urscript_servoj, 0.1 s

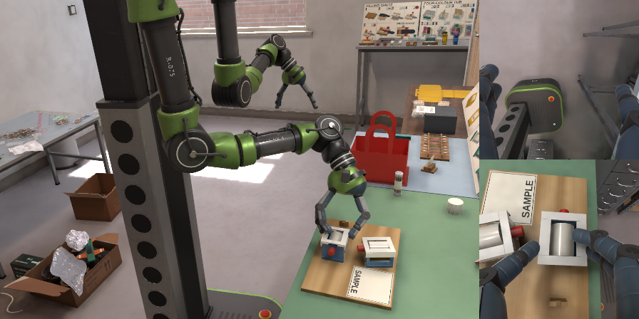R joints -34 -3 92 -47 -79 -157, 423 -161 69, -11 -63 -77, -99 1 13, 42, tips 0 -30 145, 12 22 146, -12 36 147. L joints 79 -8 116 42 -97 99, 224 548 140, 4 10 -99, 99 -17 3, 126, tips 0 75 145, 12 -74 147, -12 -74 147. Torso joints 729. Base. Camera 457 -997 648, -27 87 -42, 96 26 -8
servoj([-0.5958, -0.0541, 1.6059, -0.8219, -1.3767, -2.7354]) # right
rq_move(169) # right
set_thumb([0.000, -0.030, 0.145]) # right
set_index([0.012, 0.022, 0.146]) # right
set_middle([-0.012, 0.036, 0.147]) # right
servoj([1.3734, -0.1420, 2.0159, 0.7282, -1.6976, 1.7234]) # left
rq_move(0) # left
set_thumb([0.000, 0.075, 0.145]) # left
set_index([0.012, -0.074, 0.147]) # left
set_middle([-0.012, -0.074, 0.147]) # left
set_torso([0.729])
set_base([0.000, 0.000, 0.0000])

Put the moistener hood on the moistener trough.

servoj([-0.5958, -0.0527, 1.5955, -0.8234, -1.3704, -2.7284]) # right
rq_move(200) # right
set_thumb([0.000, -0.023, 0.144]) # right
set_index([0.012, 0.023, 0.146]) # right
set_middle([-0.012, 0.023, 0.145]) # right
set_base([0.000, 0.000, 0.0002])
